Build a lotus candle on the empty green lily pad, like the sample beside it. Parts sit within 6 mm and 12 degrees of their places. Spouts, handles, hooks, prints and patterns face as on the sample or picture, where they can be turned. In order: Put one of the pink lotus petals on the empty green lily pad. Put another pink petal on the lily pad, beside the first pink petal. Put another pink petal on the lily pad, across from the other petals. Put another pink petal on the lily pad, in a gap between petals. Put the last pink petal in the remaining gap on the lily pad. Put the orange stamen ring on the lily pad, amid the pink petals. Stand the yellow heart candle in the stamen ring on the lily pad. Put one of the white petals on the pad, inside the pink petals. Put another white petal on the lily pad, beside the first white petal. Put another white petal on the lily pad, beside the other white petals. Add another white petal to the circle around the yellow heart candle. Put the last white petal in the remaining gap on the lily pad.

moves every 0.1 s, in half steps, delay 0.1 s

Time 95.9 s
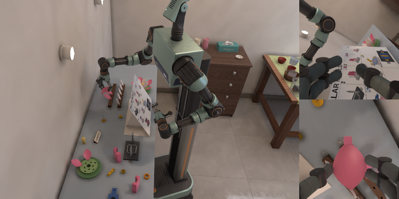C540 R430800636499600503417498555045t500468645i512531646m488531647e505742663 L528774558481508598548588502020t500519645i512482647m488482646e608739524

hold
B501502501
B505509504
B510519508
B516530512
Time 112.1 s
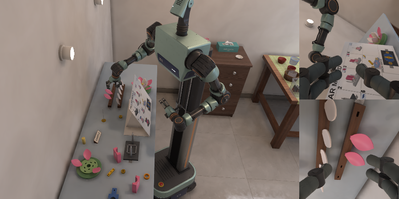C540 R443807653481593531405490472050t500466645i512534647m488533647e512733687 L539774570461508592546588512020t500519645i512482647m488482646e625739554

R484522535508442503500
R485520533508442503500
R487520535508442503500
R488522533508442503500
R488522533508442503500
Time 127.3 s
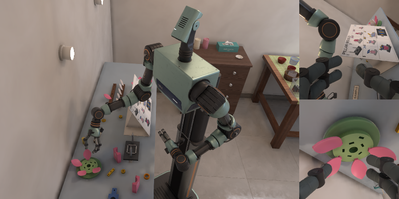C540 R425818502483584448586486451051t500465646i512533647m488533647e503753570 L537774499461508592546588512020t500519645i512482647m488482646e622739483

R541492613498520484500
R544494612498520484500
R543498609498518484500
R542502611501518484500
R540504610504518483500
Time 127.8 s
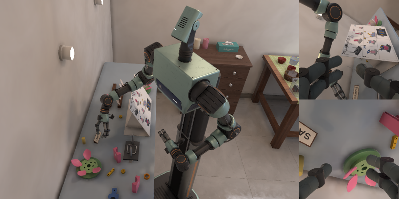C540 R438816535487585450571473435051t500465646i512533647m488533647e509744602 L537774499461508592546588512020t500519645i512482647m488482646e622739483

R539506609504518483500
R536506612504520483500
R534506616505520484500
R528506614506520487500
R523506615508522488500
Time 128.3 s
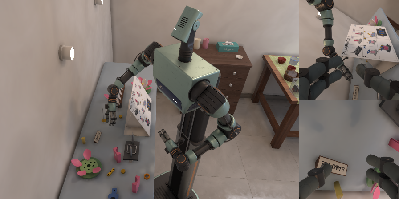C540 R448818566491589455553466423051t500465646i512533647m488533647e507722626 L537774499461508592546588512020t500519645i512482647m488482646e622739483

R511508615510522492500
R501508615510522495500
R491508616511522498500
R483506613512520500500
R479506613514522504500
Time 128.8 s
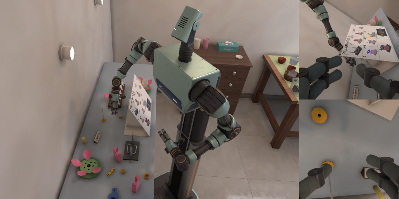C540 R449821598488593465534471411051t500465646i512533647m488533647e500703635 L537774499461508592546588512020t500519645i512482647m488482646e622739483

R474504612514522507500
R470502615513522509500
R469500609513522513500
R471498610513524516500
R472496608513522516500
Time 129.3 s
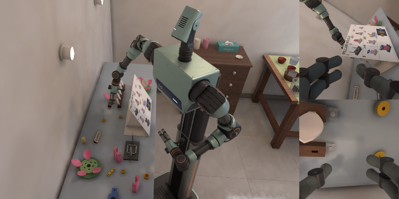C540 R441822629474595480517484403051t500465646i512533647m488533647e498700635 L537774499461508592546588512020t500519645i512482647m488482646e623739483

R472496608515522517500
R476496599515522517500
R482498579513520516500
R486504558512516515500
R489518531508508510500
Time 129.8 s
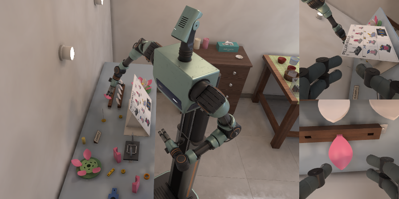C540 R434822654460592496500496400051t500465646i512533647m488533647e501705634 L537774499461508592546588512020t500519645i512482647m488482646e623739483

R495530508
R497530498
R498524496
R499514497
R499506497
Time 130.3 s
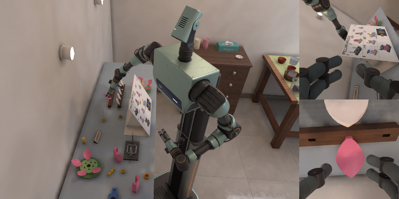C540 R432829658456590501497499400051t500465646i512533647m488533647e502716629 L537774499461508592546588512020t500519645i512482647m488482646e623739483

R501500498
hold
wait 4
R499496497
hold
hold
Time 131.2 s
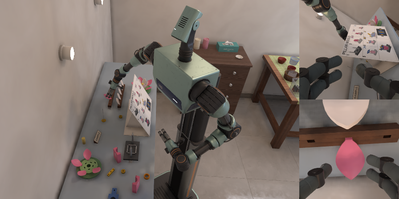C540 R432829658456590501497499400051t500465646i512533647m488533647e502718628 L537774499461508592546588512020t500519645i512482647m488482646e623739483

hold
R499502497
R496508495502500501500
R495512497
R494514498
R496516499
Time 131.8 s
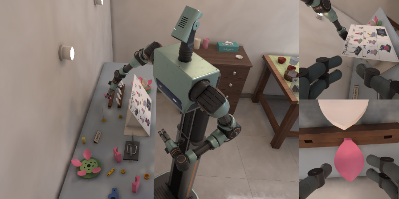C540 R431831657456590501497500400051t500465646i512533647m488533647e501720626 L537774499461508592546588512020t500519645i512482647m488482646e623739483

R497514498
R497510498
R499508497
hold
hold
